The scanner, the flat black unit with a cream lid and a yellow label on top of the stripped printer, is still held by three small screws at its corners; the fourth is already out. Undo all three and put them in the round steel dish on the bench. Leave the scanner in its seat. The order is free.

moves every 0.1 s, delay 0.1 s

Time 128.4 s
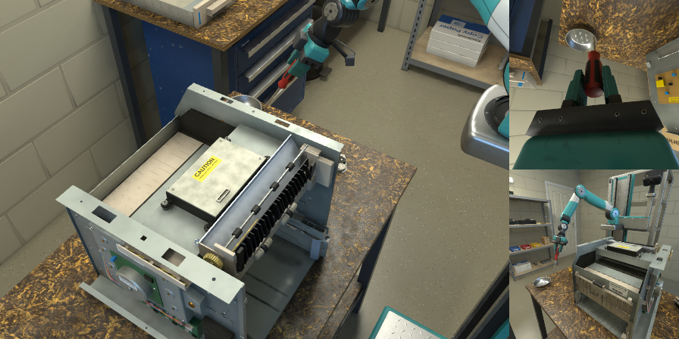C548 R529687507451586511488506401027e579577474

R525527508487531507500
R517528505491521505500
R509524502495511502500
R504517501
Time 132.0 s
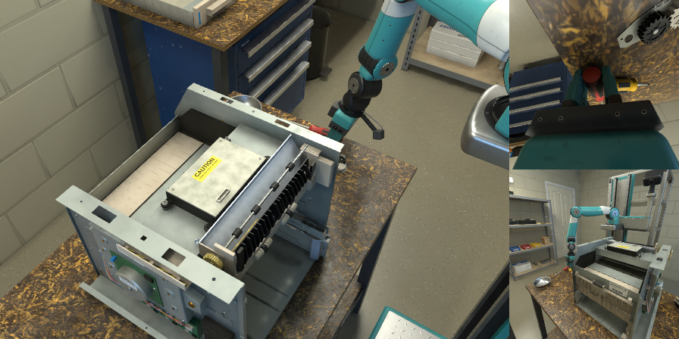C548 R557736494473596501450487414027e581611483

R500502500500500500510
R500502500500500500507
hold
hold
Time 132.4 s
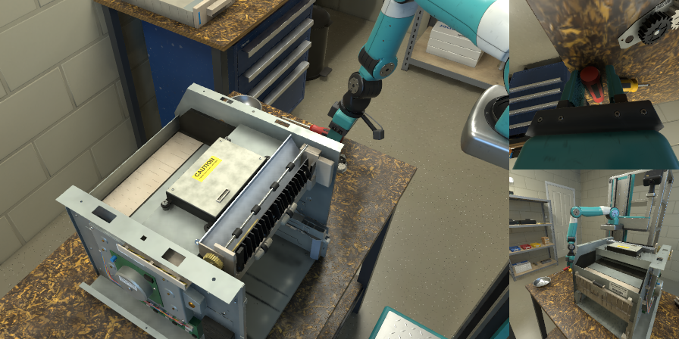C548 R557736494473596501450487414034e581612483

hold
hold
R500494499
R500488499
R500483500
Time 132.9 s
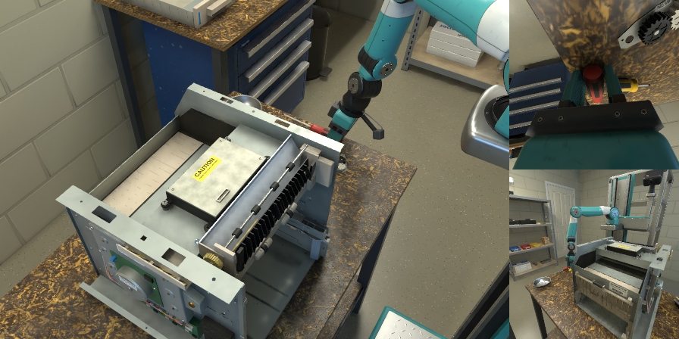C548 R557735494473596501450487414034e581609482

R500483501
R500483500
R500485500
R499491500
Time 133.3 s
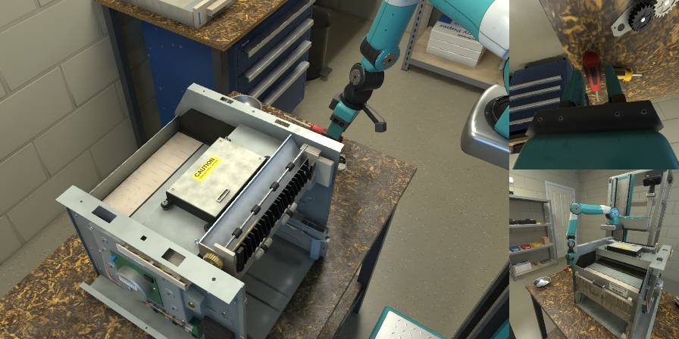C548 R557728494473596501450487414034e581603482

hold
hold
hold
R499483503500500500478
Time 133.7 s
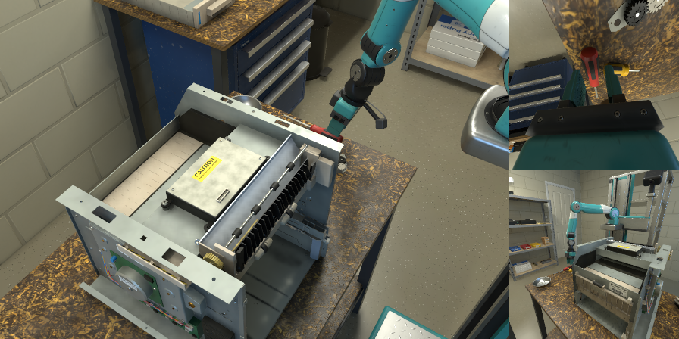C548 R557726494473596501450487414034e581602482

R498465507
R497448508
R496440506500499501500
R492433501501494500500
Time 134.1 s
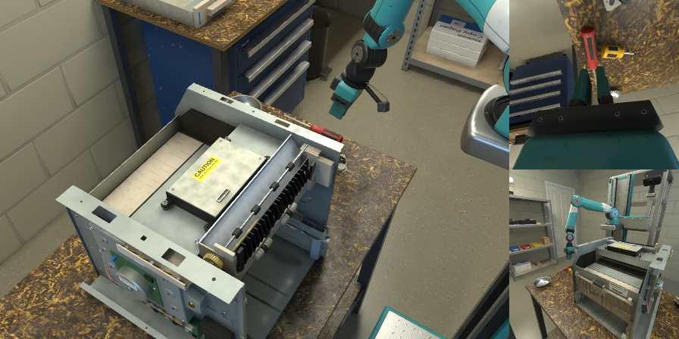C548 R556707497472596501450487414012e583585479

R486434495501488499500
R473442485501476499500
R462451478501465498500
R456461473501458498500
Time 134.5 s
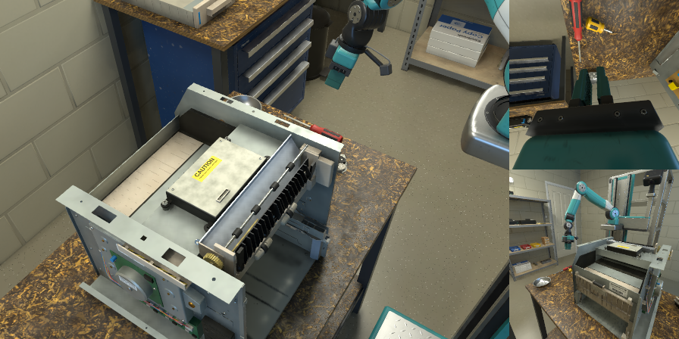C548 R546683492474597495479489403012e580565467

R455466470501456499500
R457469467501455499500
R458470465501455499500
R461472465501456500500
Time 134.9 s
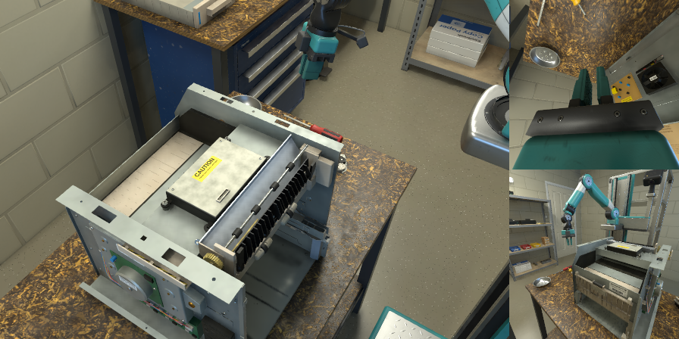C548 R529670478484597483541491409012e571559455

R461471463501456501500
R464472463501457502500
R464471462501456502500
R464472460501456502500
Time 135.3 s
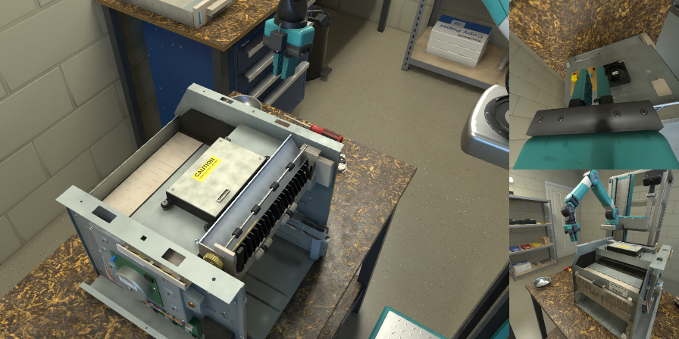C548 R513657462494597478587494452012e564555443

R465473458501457503500
R465475455501456503500
R467477454501456503500
R468483451500456503500
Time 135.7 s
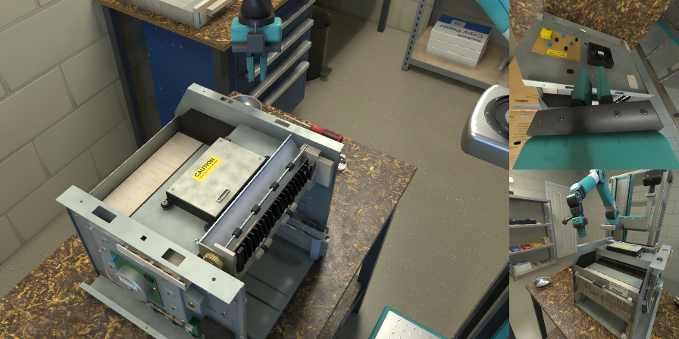C548 R499647444504598480599498512012e557555431

R469487446499455503500
R471493442499456503500
R474497439498457503500
R477502436498457502500
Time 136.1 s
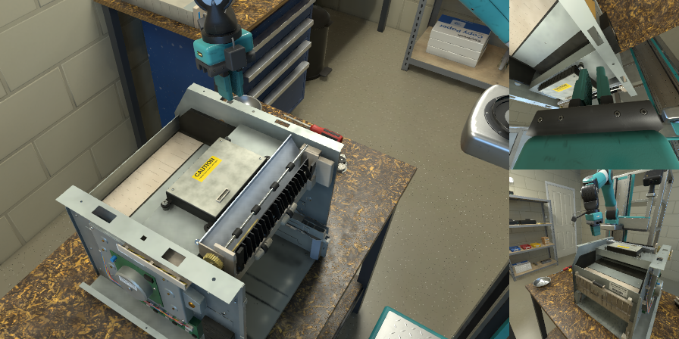C548 R488643420512598484572502569012e549558418

R480505436498457501500
R484505434497458501500
R488505434497459501500
R491505432497459500500
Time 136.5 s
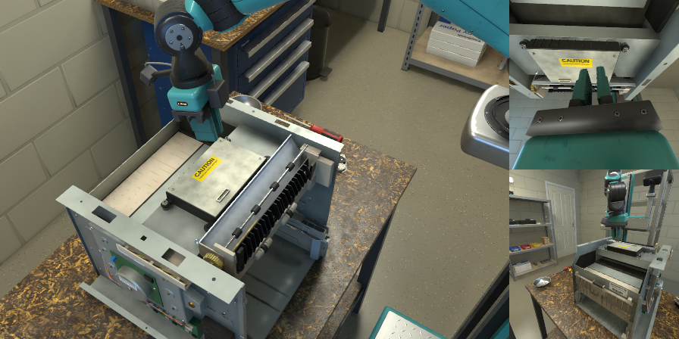C548 R481645393519598490519506598012e542565403

R494505433497461500500
R495508437497466500500
R495513445497473500500
R493519461498484500500
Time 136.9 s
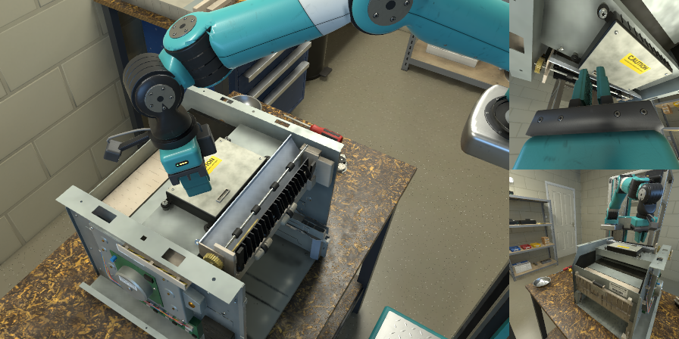C548 R479648367523597497470510595012e539575388

R493521477
R495515490500500500500
hold
hold
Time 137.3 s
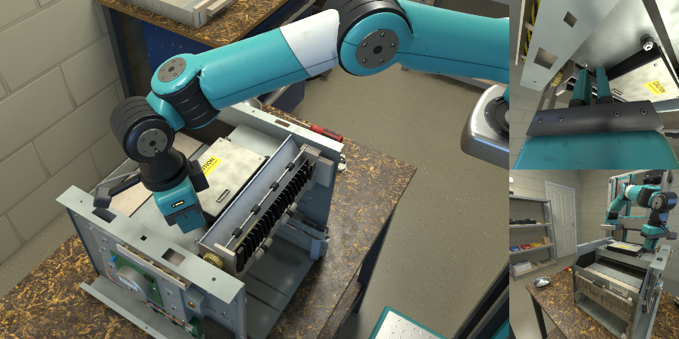C548 R477654361523597498466510593012e536583384

hold
hold
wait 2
R500500499501507502506
R499500498502515504500
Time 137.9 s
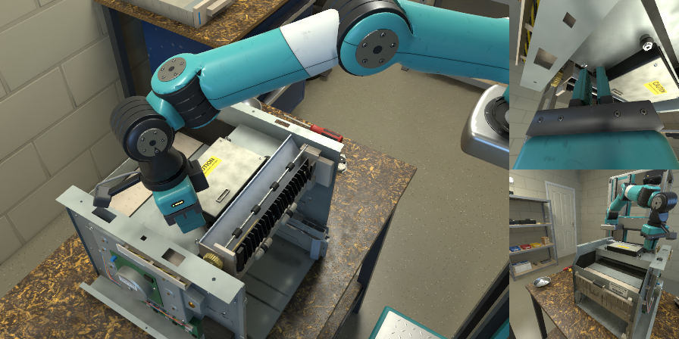C548 R477655361522597498469510595013e536582384

R499499497503519505500
R499500497503518505500
R499500496503518505500
R499500496503518505500
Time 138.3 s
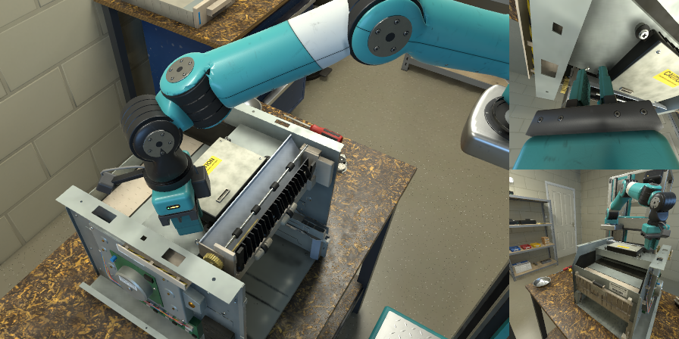C548 R477654359514599497495504600018e539577382

R499500497502518505500
R500500497502518505500
R499499497503518505500
R499500497503518505500
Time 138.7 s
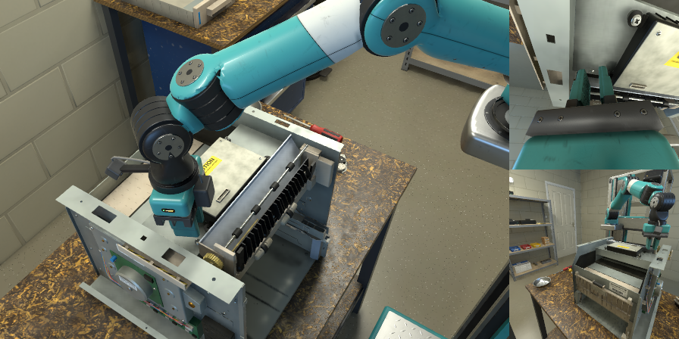C548 R476655358506600497520501598018e541573381

R499500497503518505500
R499500498502517504500
R500500498502511503500
R500500500
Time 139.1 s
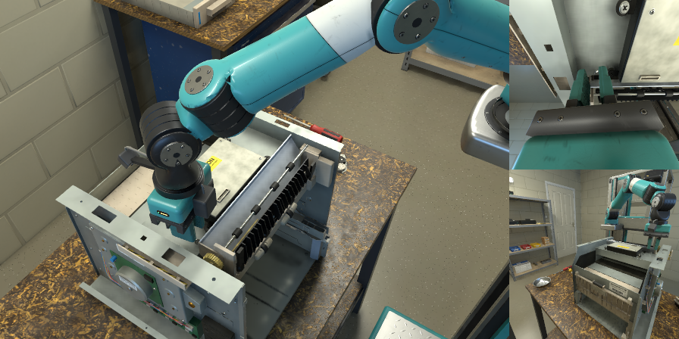C548 R476655357500600500542500591018e543571379

hold
hold
hold
R500504501
R501508501
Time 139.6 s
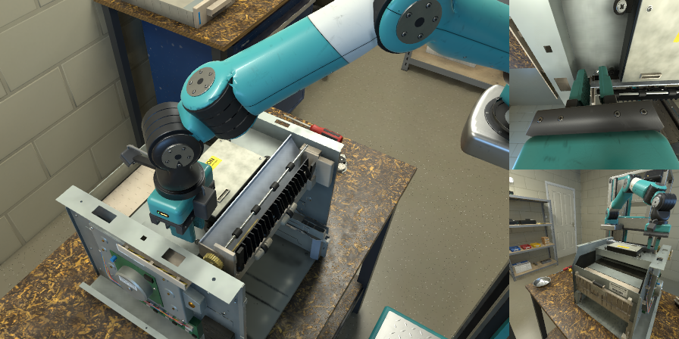C548 R476655357500600500542500591018e543571379

R501511501
R500511500
R500511500
R500510500
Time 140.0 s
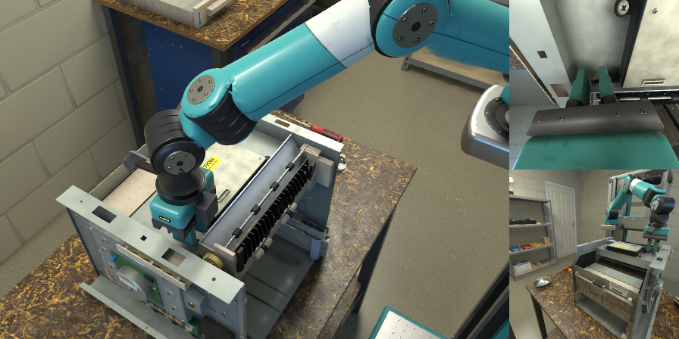C548 R476659357500600500542500591018e542573378

R500507500
R500506500
R500505500
R500505500
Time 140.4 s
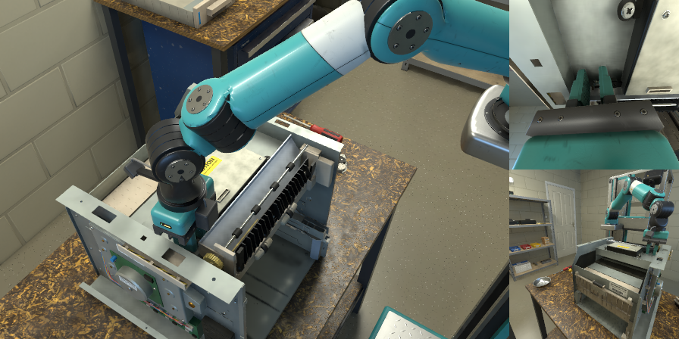C548 R476662357500600500542500591018e541574378

R500503500
hold
hold
R500501500500501500496
hold
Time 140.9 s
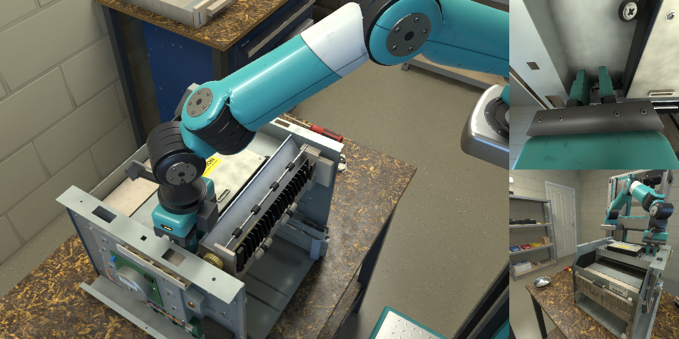C548 R476663357500600500542500591018e541575378

R500500500500500500500
R500500500500500500496
hold
R500500500500500500497
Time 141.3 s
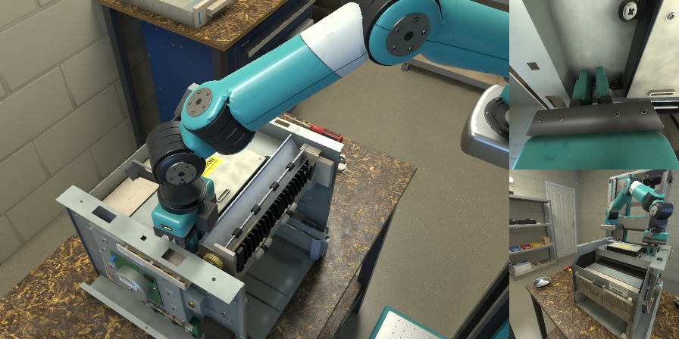C548 R476663357500600500542500591009e541575378

hold
hold
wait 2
R500497501
R499494502
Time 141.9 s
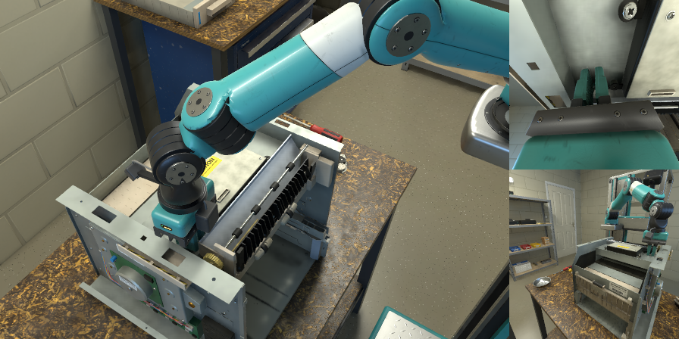C548 R476662357500600500542500591008e541575378

R498492503
R498491502
R497487502
R496482504
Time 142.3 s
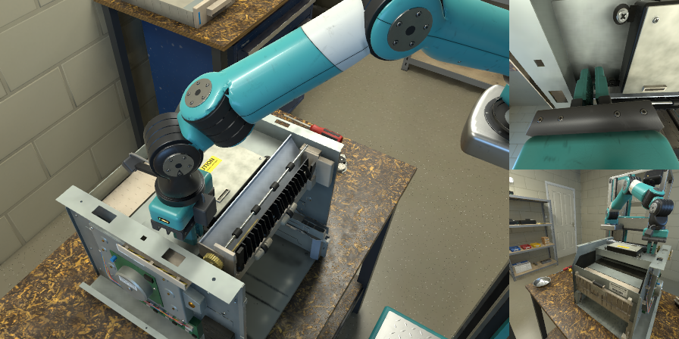C548 R475658358500600500542500591008e542573379

R491477517500501500500
R488475532500502501500
R484479549499503501500
R484484559498503501500
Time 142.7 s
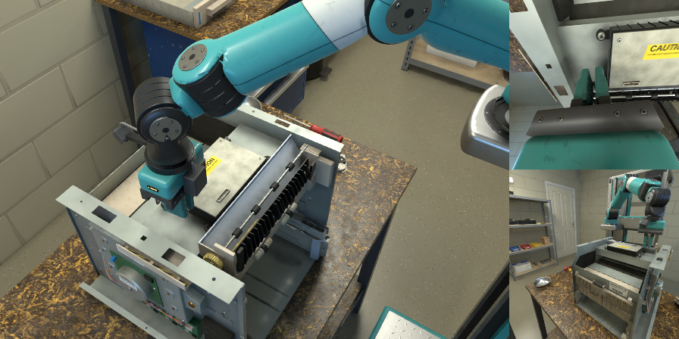C548 R470649370499600499544501590008e542570386

R483488567498503502500
R482489567498503504500
R479493564498503506500
R475498566497503508500
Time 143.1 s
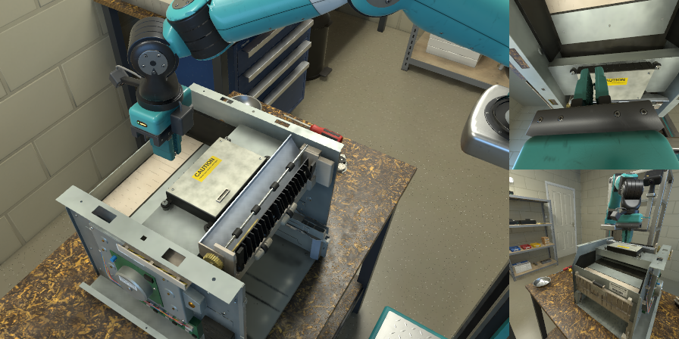C548 R462645397494600496548506588008e539571401

R472502564497503511500
R471505563498503512500
R473507564499503513500
R477508566500503513500
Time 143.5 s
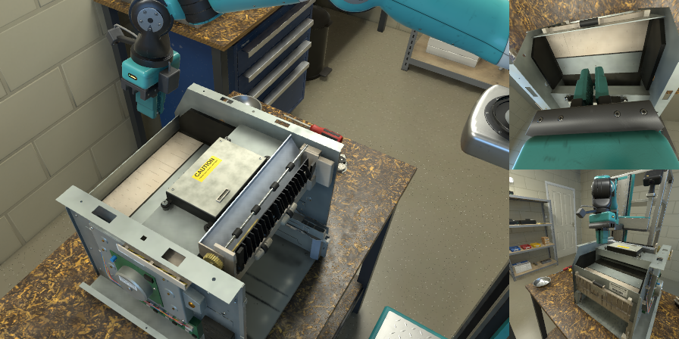C548 R450646423478597493550517585008e536580417

R484507569500504513500
R491506568501504511500
R500508570502505509500
R507511566503504507500
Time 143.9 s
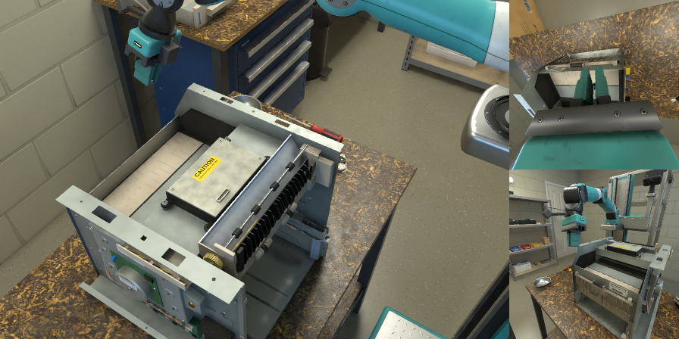C548 R446649452463593496551524582008e538589432

R514517566504504506500
R518524562505503504500
R522533556506502503500
R524542549506500501500
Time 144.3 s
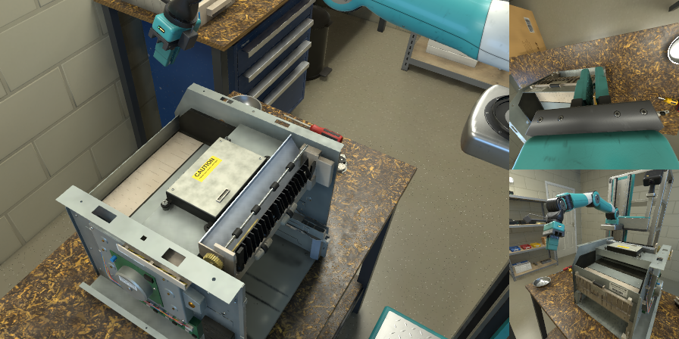C548 R452659478457590503553522582008e542594444

R525549543506499500500
R525553536506499500500
R527555531507499500500
R529555529507498500500
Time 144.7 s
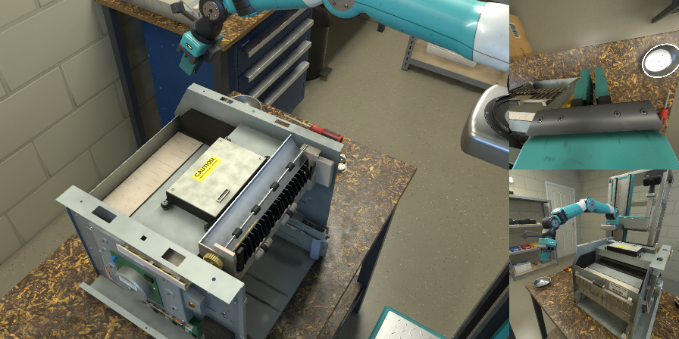C548 R463680494457590510552515584008e545603452

R532555529506498500500
R534554528506499500500
R537552529506500499500
R539548529506501499500
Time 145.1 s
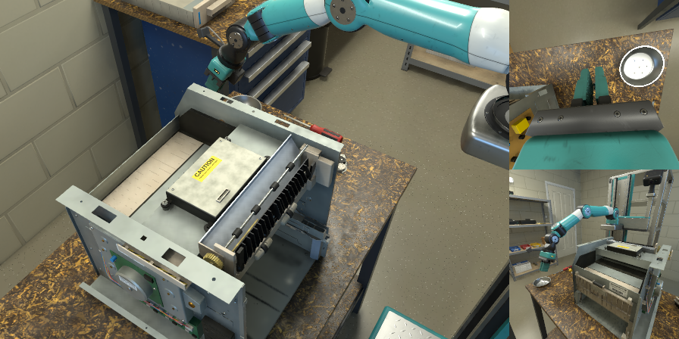C548 R476703506457589517550508586008e549614459

R542544530506502500500
R541538528505502500500
R533527524504501500500
R524518518503501500500
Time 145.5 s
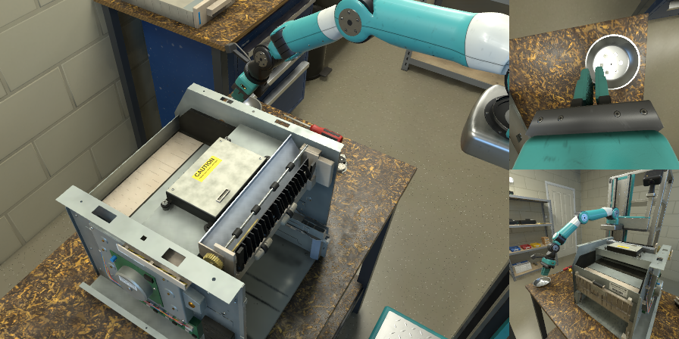C548 R492718518457587524552502586008e557624465

R512508509502501500500
R505503503
hold
hold
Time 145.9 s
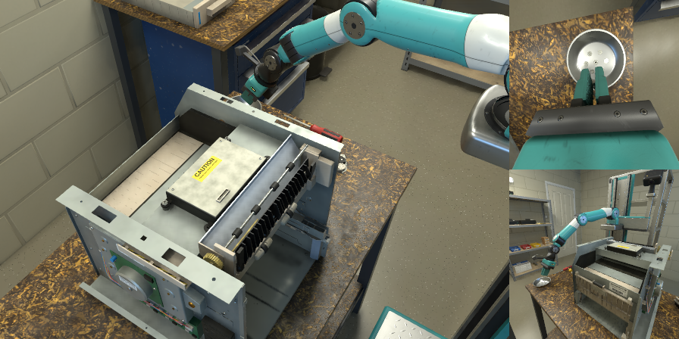C548 R496721520458587526553500585008e558625466

R500500500
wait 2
R500507500
R499515500
R499521500
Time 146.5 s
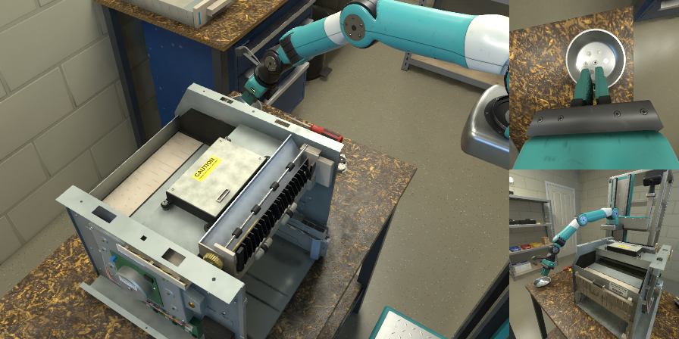C548 R496724521458587526553500585008e559629466

R499520500
R500518500
R499514501
R500511500
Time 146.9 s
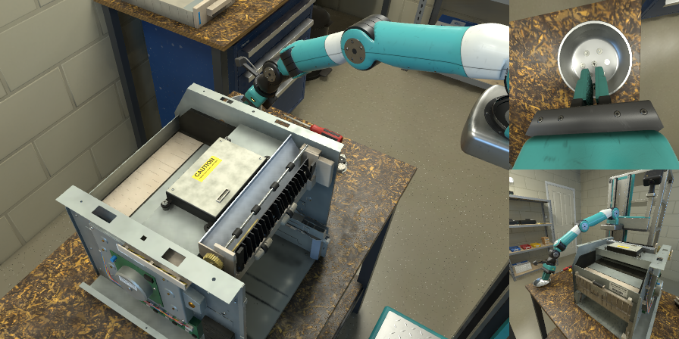C548 R495731521458587526553500585008e561641463

R500508500
R500504500
hold
hold
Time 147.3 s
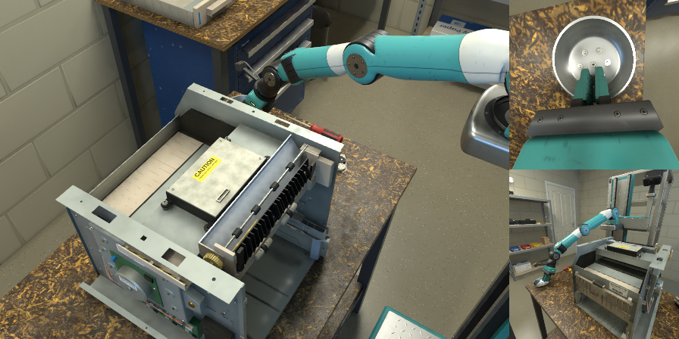C548 R495733521458587526553500585008e562646462

hold
R500500500500500500504
hold
hold
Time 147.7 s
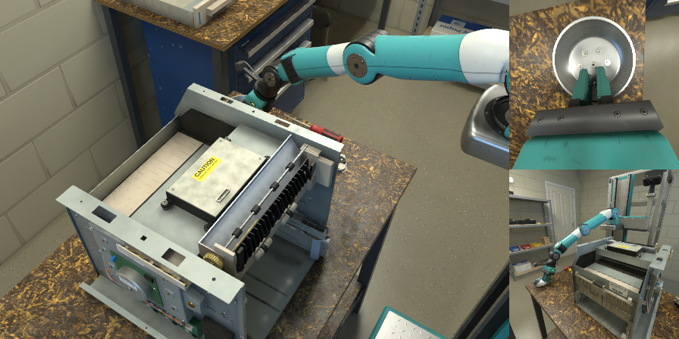C548 R495733521458587526553500585012e562646462

hold
hold
R497484500500499500500
R493469498
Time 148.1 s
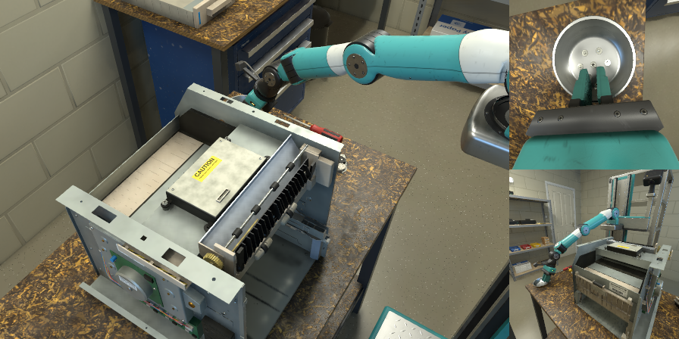C548 R495732520458587526552500585012e561643463

R479457489500496499500
R467460475499492498500
R458459467499490497500
R459460465499490497500
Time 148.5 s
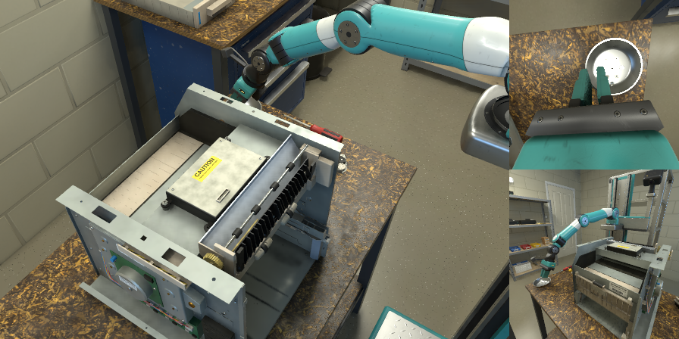C548 R483715512457588521544500590012e553624461

R460459463499489496500
R464458463499489496500
R467455463499490495500
R470452463500490494500
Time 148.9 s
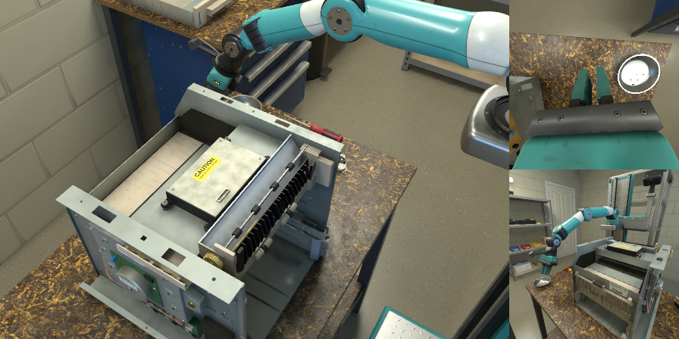C548 R468697497460590514530498595012e545613453

R475449465500490494500
R478446466500490494500
R480446467501490495500
R478447465502491497500
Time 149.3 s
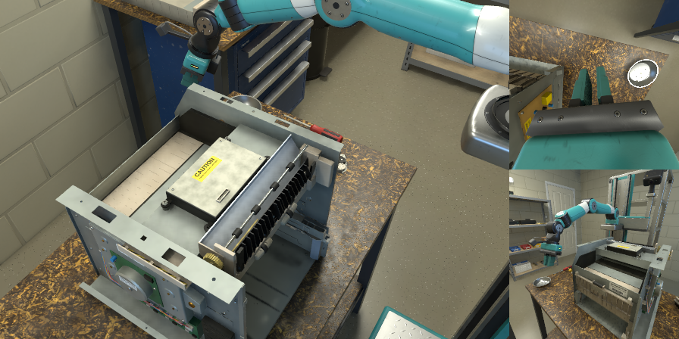C548 R459675482466593510516495599012e541600444

R476451462502491499500
R474455457501491500500
R475461450501491500500
R478468446500492499500
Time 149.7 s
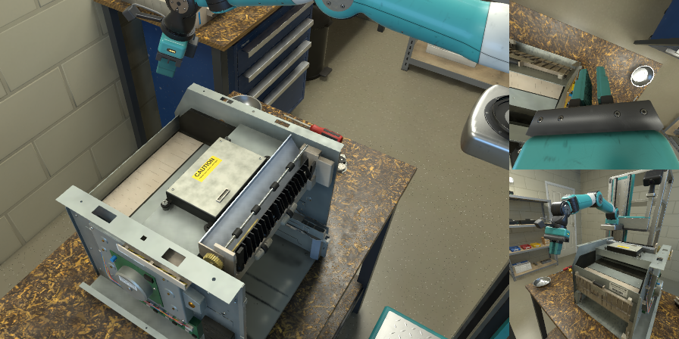C548 R449656464465593508503493600012e538591434

R484476440499493497500
R491482435498493496500
R501489432498494493500
R508494432498494489500
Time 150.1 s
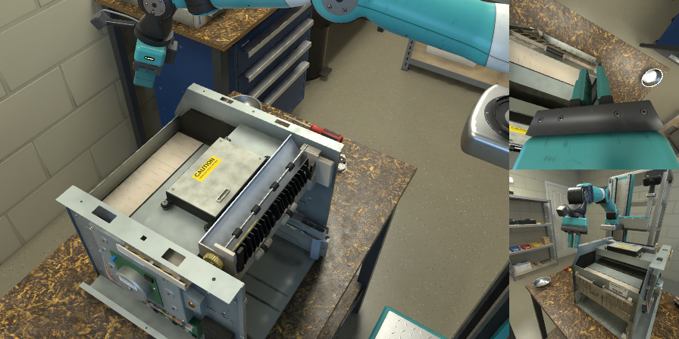C548 R445648438470595503493495600012e535586421

R514498433498494487500
R519500434498494487500
R521499434499493488500
R519498434500492490500
